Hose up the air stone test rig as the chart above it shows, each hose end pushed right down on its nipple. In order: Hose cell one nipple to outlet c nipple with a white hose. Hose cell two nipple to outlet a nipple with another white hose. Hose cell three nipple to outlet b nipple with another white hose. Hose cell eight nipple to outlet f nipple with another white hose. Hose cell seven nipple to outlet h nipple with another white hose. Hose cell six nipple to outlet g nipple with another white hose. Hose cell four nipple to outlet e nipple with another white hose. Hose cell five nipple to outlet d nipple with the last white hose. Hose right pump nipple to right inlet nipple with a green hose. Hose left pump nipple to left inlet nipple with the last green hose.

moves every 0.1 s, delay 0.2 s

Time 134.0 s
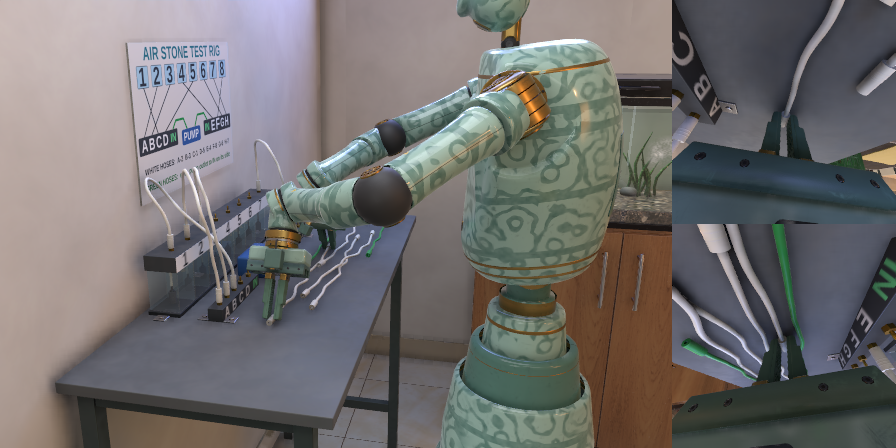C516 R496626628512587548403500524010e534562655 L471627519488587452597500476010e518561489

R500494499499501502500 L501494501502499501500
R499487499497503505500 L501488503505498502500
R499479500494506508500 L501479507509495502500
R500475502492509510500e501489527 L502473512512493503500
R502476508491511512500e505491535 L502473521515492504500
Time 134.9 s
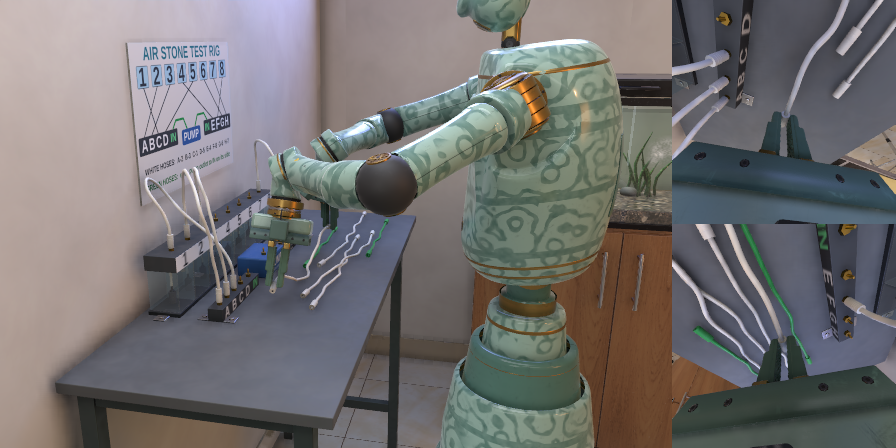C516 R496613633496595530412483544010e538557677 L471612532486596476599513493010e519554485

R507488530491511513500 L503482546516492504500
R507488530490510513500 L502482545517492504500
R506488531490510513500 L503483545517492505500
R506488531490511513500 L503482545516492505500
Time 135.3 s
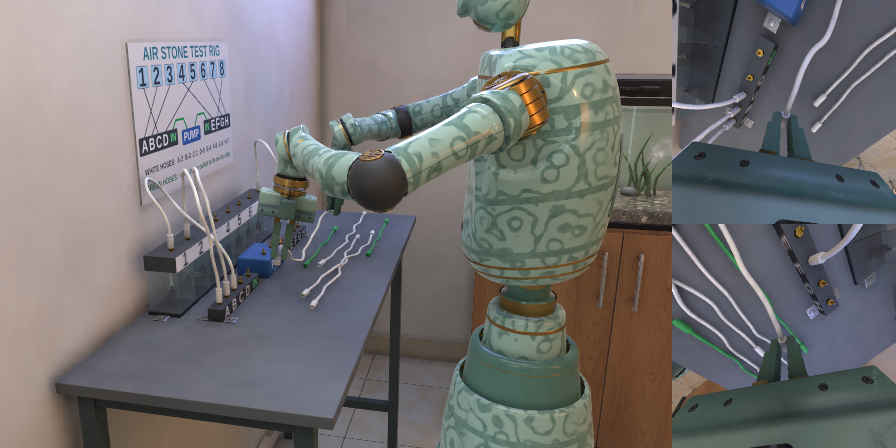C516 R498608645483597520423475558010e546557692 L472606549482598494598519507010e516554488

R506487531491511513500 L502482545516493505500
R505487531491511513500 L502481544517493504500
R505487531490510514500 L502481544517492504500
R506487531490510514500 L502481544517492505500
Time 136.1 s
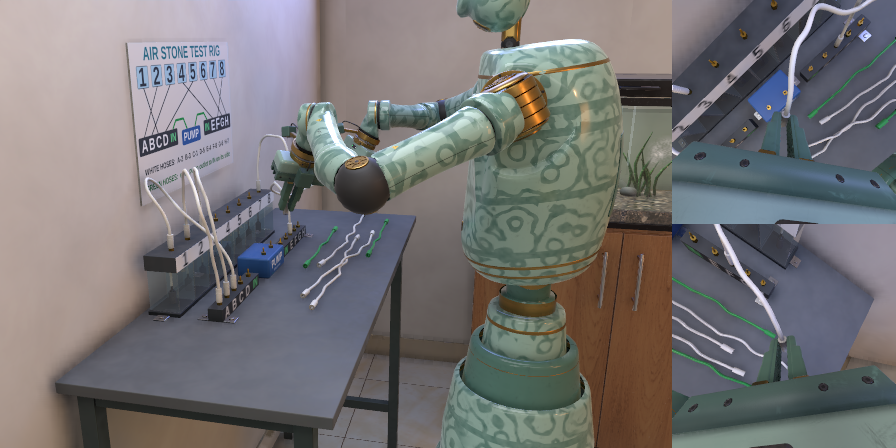C516 R503597671450587503457472586010e580555718 L473590587465588533589520540010e511559500

R505486530490511514500 L501481543517492504500
R502490523490511513500 L495485542516492504500
R497495513491510513500 L488491542515492505500
R490503499491509512500 L477500541515493505500
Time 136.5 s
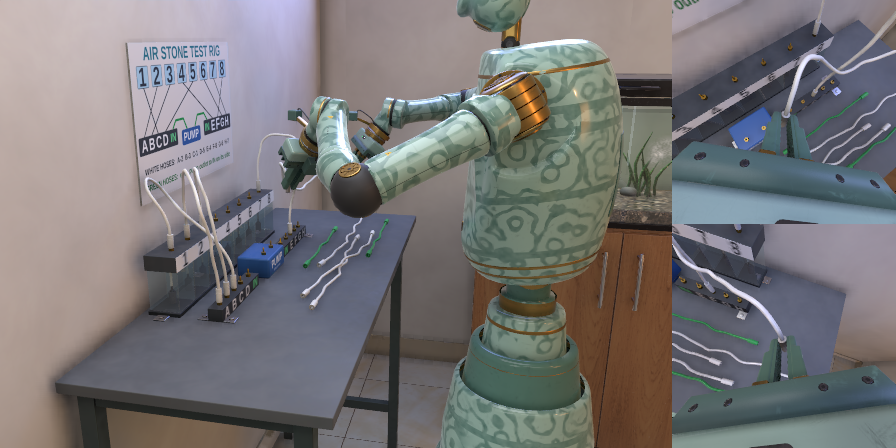C516 R505591684434575500476478595010e599548724 L473582606455576547582515555010e509563511

R485509487491509512500 L468507540515493505500
R481512480492509511500 L462510538514493505500
R480514476493509511500 L462512536513493505500
R479516472494507510500 L468511530511494504500
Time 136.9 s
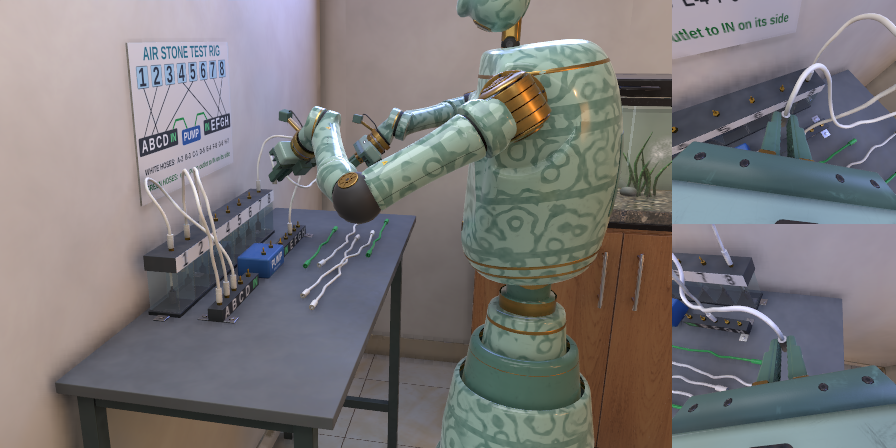C516 R500593683422562501492489599010e603550724 L462583623445562557575506566010e510570524

R478517467495506508500 L475509523508496503500
R476519462496504505500 L483506514505498502500
R474521459497503503500 L490505507
R474521462499502503500 L494504504
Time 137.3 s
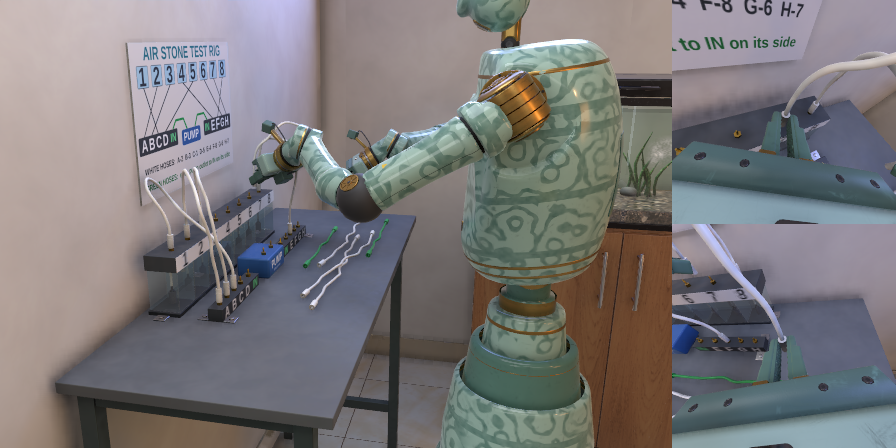C516 R490600670415552504503497600010e594567717 L449587636438551560570500572010e512573537

R474518467499501502500 L496503503
R477514479 L498502502
R480509489500500500500 L499501501
R487505496
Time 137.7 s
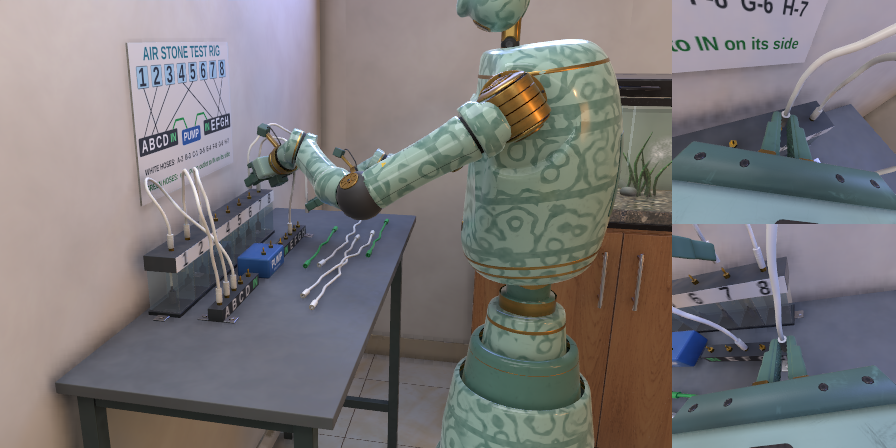C516 R479609656413550504505500600010e583583702 L446589638438550561570500572010e512573540

R494503498
hold
R500500500
hold
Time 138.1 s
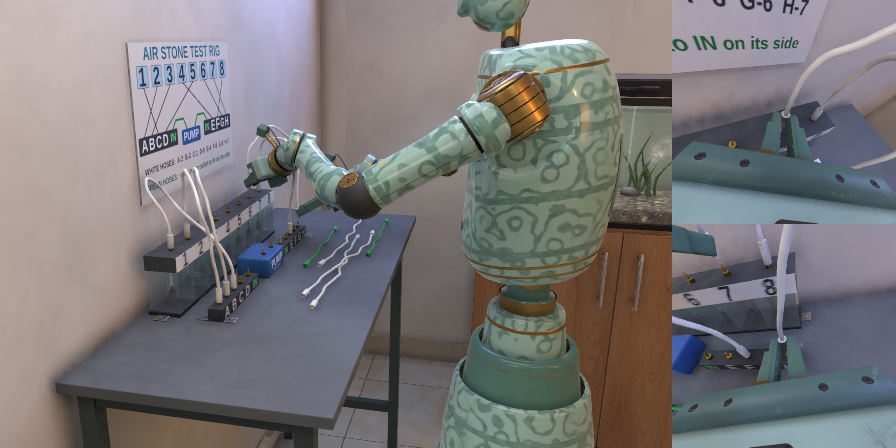C516 R475611654413550505505500600010e578585698 L446589638438550561570500572010e512572540

hold
hold
hold
R500499500
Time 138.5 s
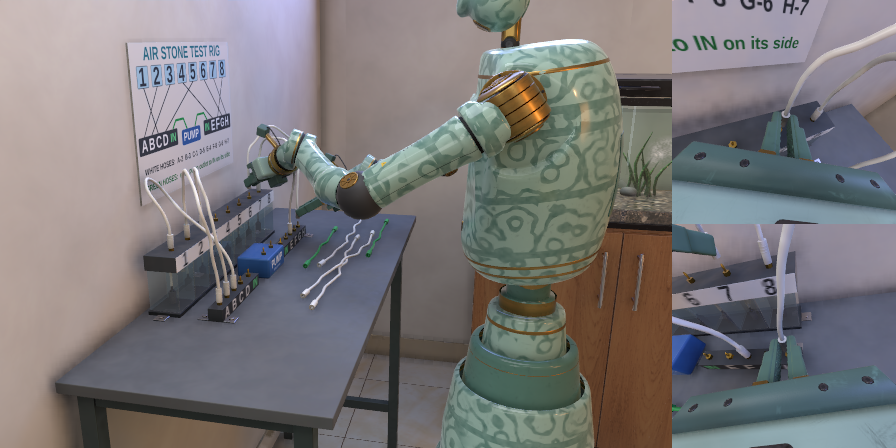C516 R474611654413550505505500600010e578585698 L446589638438550561570500572010e512572540

R500500500 L500501500
R500502500 L499503499
R500505500 L500505500
R500505500 L500505500
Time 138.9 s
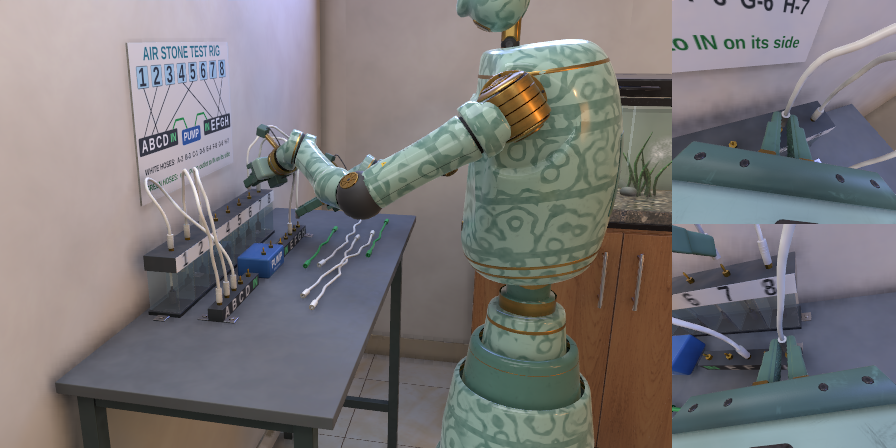C516 R474612654413550505505500600010e578585698 L446589638438550561570500572010e512572540

R501506500e500500500 L500506500
R501509500e501500500 L500509499
R501511500e501502498 L501512499
R500514500e502504497 L500515500
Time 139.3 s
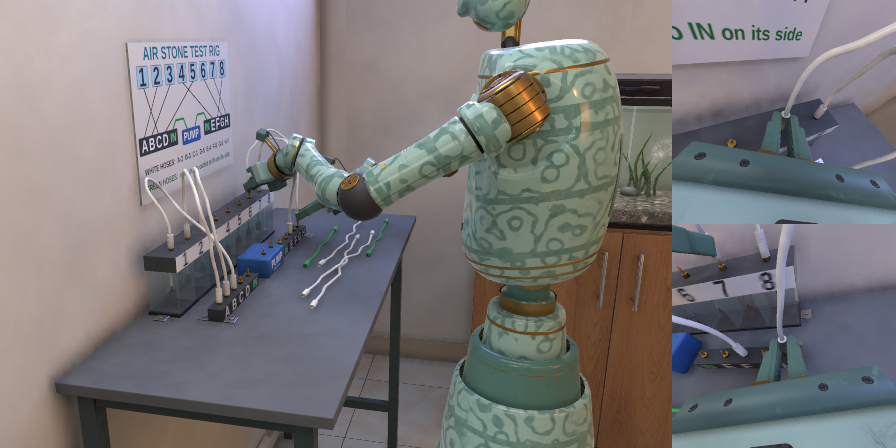C516 R474614654413549505505500600010e578585697 L446592638438549561570500572010e513573540

R500515500e501504497 L500515500
Re500502498 L500514500
hold
hold
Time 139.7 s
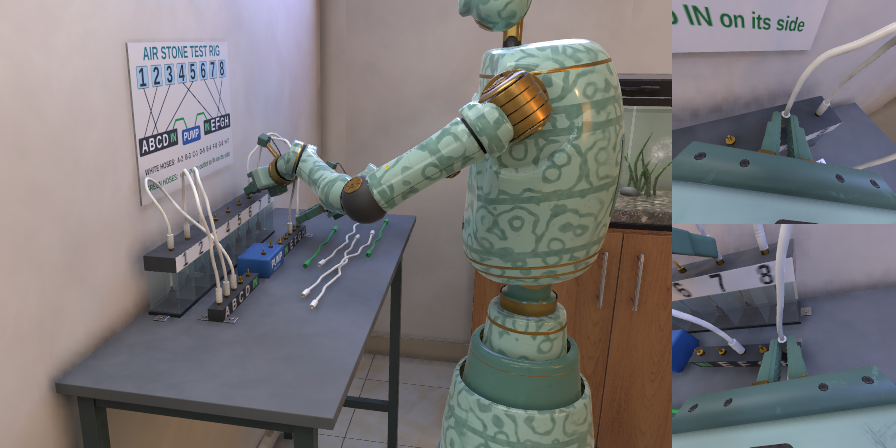C516 R474616654412547505505500600010e579586696 L446594638437547561570500572010e514575541

hold
R500506500 L500506500
R500502500499500498512 L500502500498500498512
hold
R500501500500500498500 L500501500
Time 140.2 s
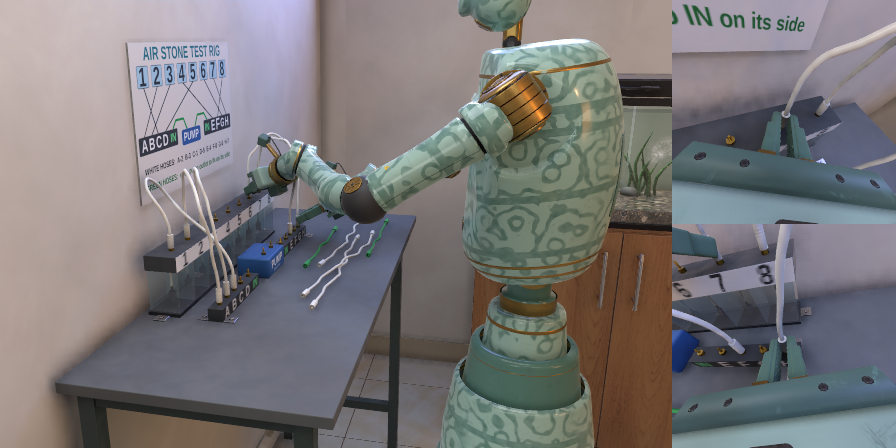C516 R474616654412548505505500600010e579586697 L446594638437548561570500572010e514575540

hold
L501498499
R505498499 L504498496
R509497499 L508496492
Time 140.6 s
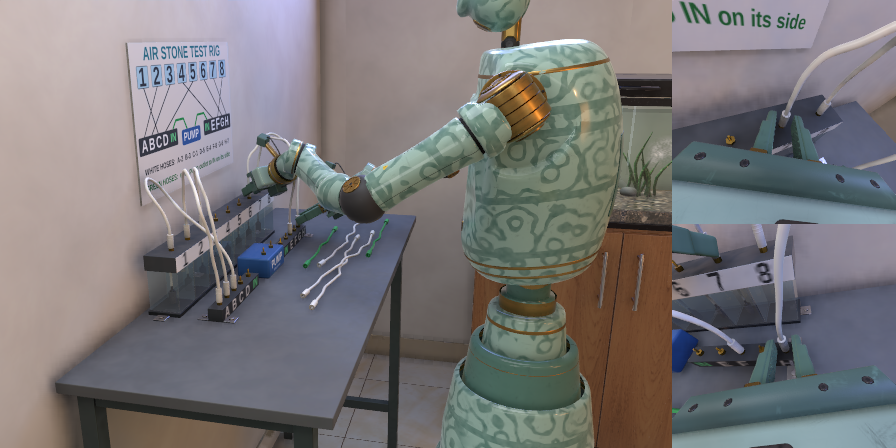C516 R474617654413549505505500600022e579586697 L446594638438549561570500572022e513574541

R515495499501499499500 L516492485499500500500
R519493499502498498500 L522486479497501499500e498502475
R520493499503497496500 L528481472495502499500e497498469
R518494499504497495500 L532478468494503498500e497495467
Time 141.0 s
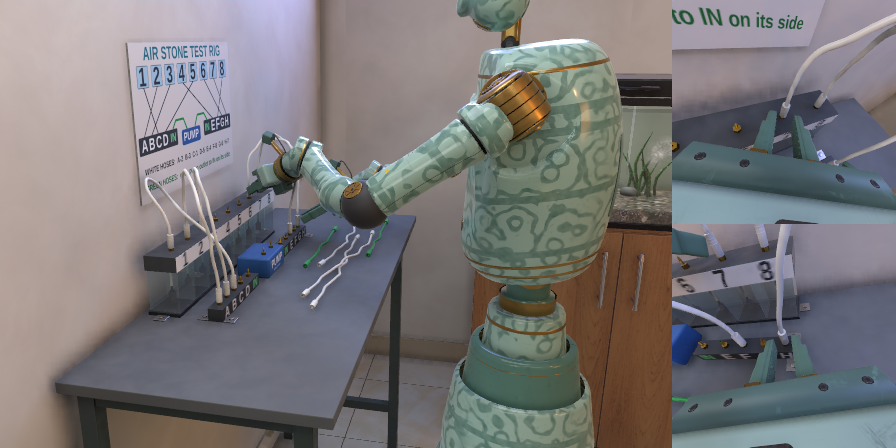C516 R479615654414550504504499600022e581586698 L451592633438550560570501572022e514576536

R517493498504496494500 L535478466493504498500
R519493498505495493500 L536480465492505498500
R521491498506493492500e500486513 L537484464490505497500
R524489498507492490503e499483514 L538490464488506496503
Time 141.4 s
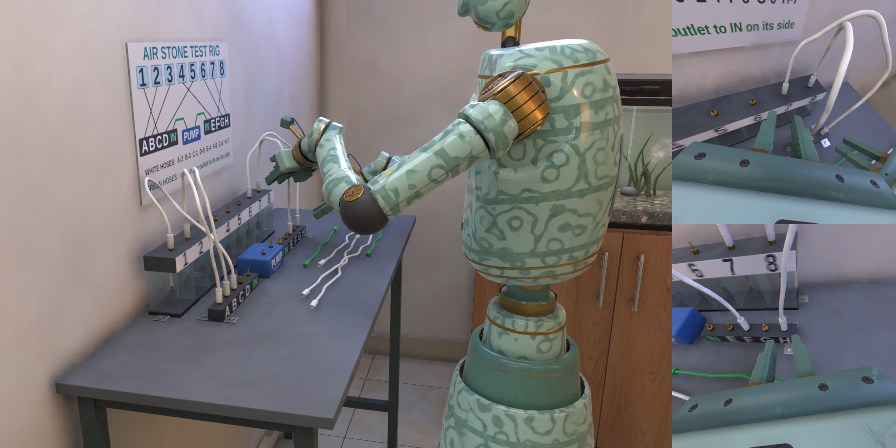C516 R487612653417556503499494600022e583583702 L465583620442557558573505568022e513575523

R525488500508491488500 L537495465486507496500
R525489503509490488500 L534500467485507496503
R522493509509490487500 L525506475485507495500
R517497515509490486506 L516510484484508495503
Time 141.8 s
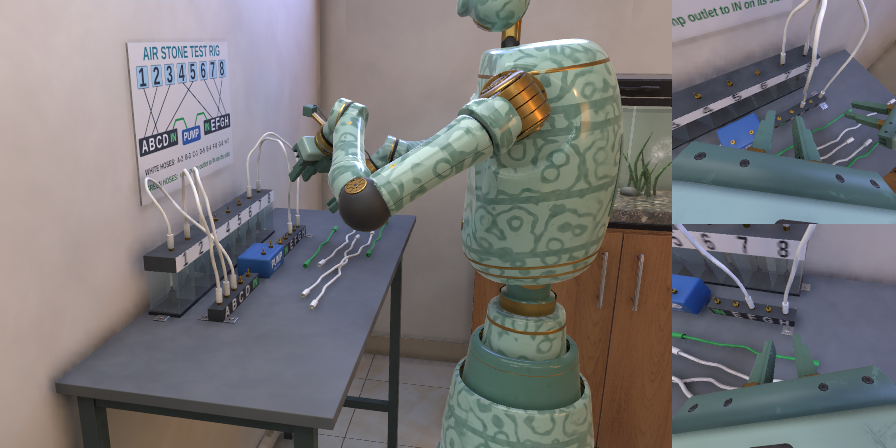C516 R498607653428569500483482597025e584575709 L482579603451571551580514558028e512568508

R513500521509490486500 L509514492484508495500
R511502525510490487503 L505516496484508495504
R511502527510490487500 L503516498484508496500
R511502526509490487504 L503515498485508496503
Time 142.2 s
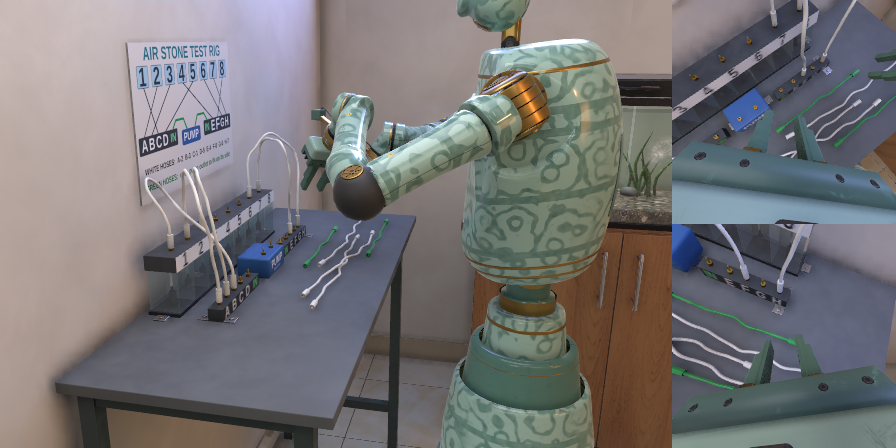C516 R504607662442582501465474590034e584566715 L487585599461584539587519545035e509562509

R510502526509490486500 L503515497485508496500
R510502527509490486503 L503515497484508496503
R511501527510490487500 L503515497484507496500
R512501527510490487504 L503515497485507496504
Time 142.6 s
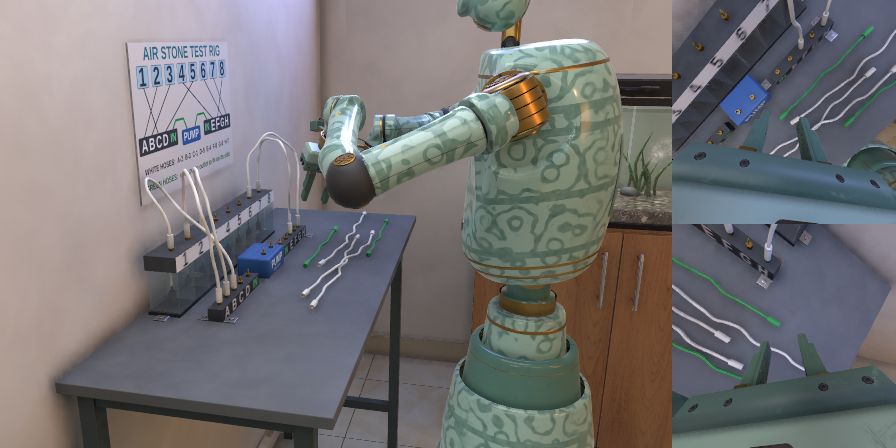C516 R508608671457590505449471581041e585561718 L488591598469592525592522531041e507560513

R511501527509490487500 L503515496485507496500
R510501527509490487503 L503515496485508496503
R511501527510490487500 L503514497485508496500
R511501527510490487503 L502514497485508496504
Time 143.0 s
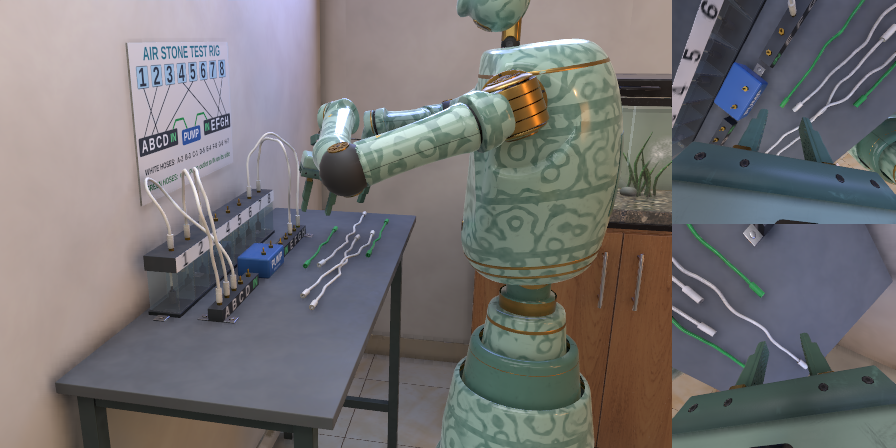C516 R512608683473595512432472568048e585556719 L489597596477597507596522516048e504556520

R511501527510490486500 L502514497485507496500
R510500527510490487503 L502513497484507496500
R510500527509490487500 L502513497485508496500
R510501526509490487500 L502513497485508496500
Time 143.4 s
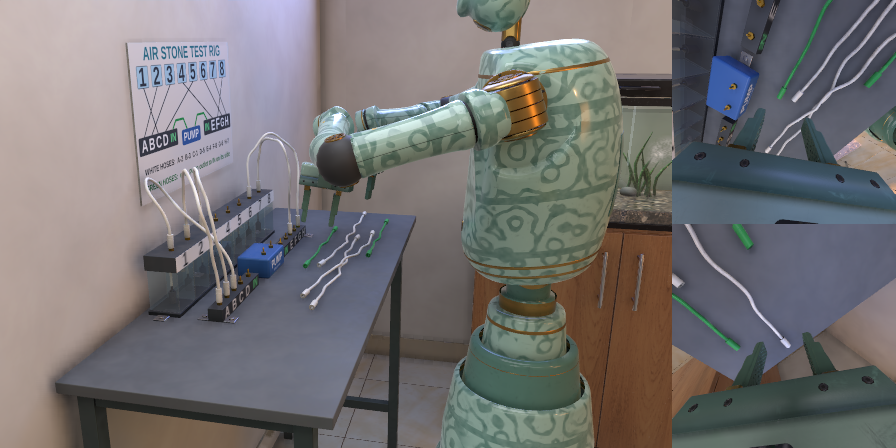C516 R517609695489597524418478553054e584553720 L490604595483598487599517500052e503554529

R509504520510490487500 L503515498485508496500
R506507513510490487500 L503515501485508496503
R503511504510491487500 L503516503486507496500
R501514498509491489500 L502515504487506497500
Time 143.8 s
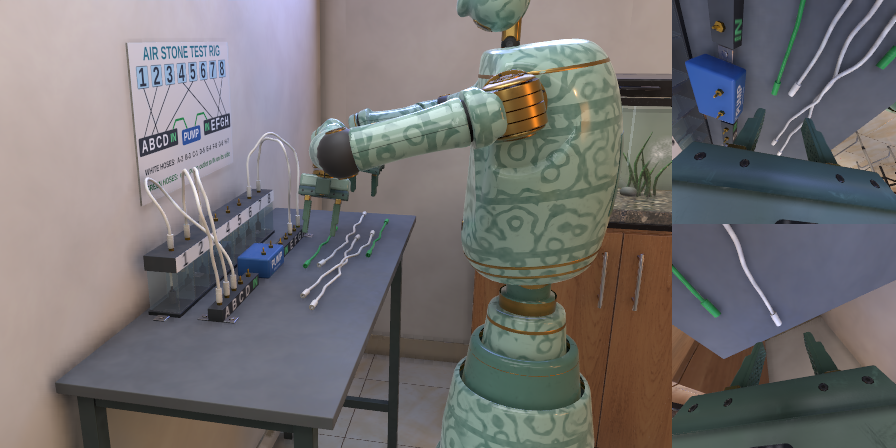C516 R520610704503593536408488537054e583552720 L490610594487594467599509485052e503552539

R500512496507493492500 L502512504490505498500
R500508497504496494500 L502508503493504499500
R500503498502498497500
L501501500
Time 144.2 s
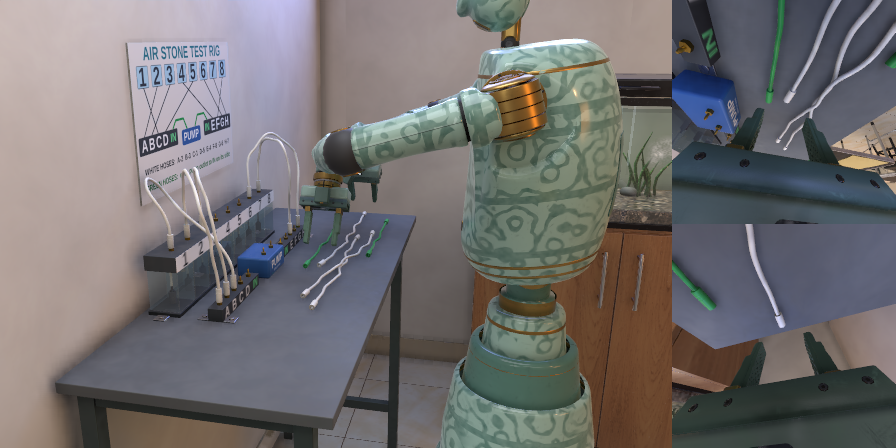C516 R521615704511587547403499526054e576556716 L491616596488587453597501476055e506554550

hold
hold
R501502500500499500470 L501502500500506500469
R501506499500499500468 L502506500500511500467
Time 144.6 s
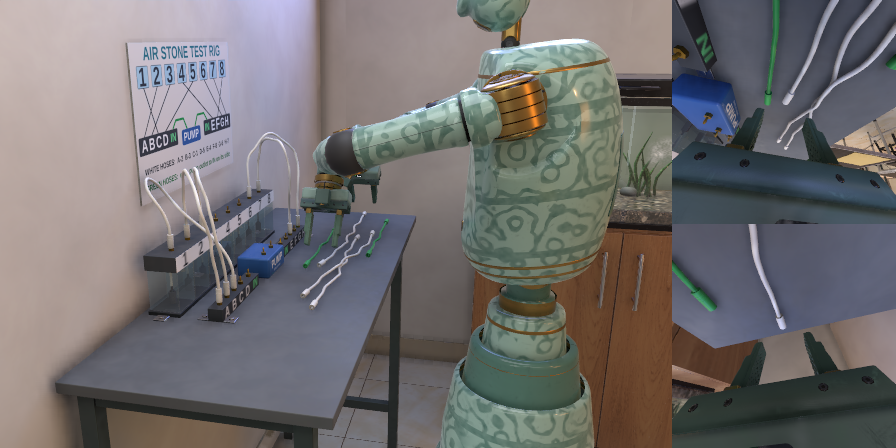C516 R521616704512587548403500525054e574556715 L491616596487586451597500475055e506554552

R501511499500499500500 L502511499500510500500
R500515499 L501515499500507500500
R500517500 L501517500500504500500
R500516500 L501516500
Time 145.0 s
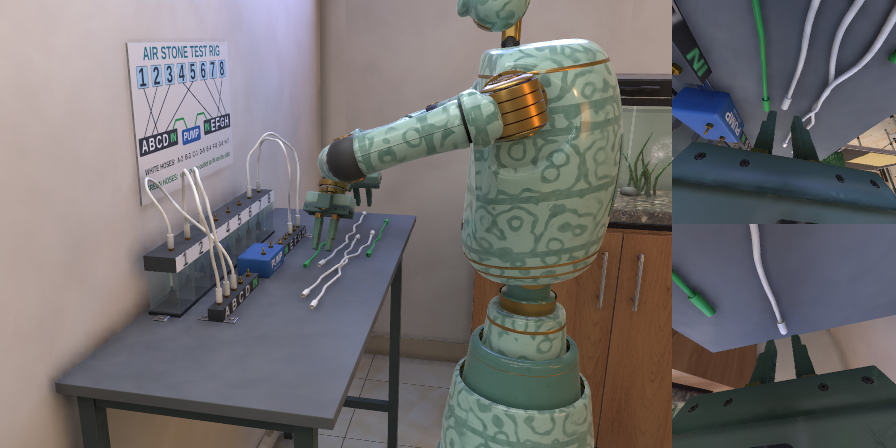C516 R521619704512587549403500523022e575558715 L492620596482587453593500464022e507557551

R501512499 L501512500
R501507499 L500508499
R501503500 L500504500
hold
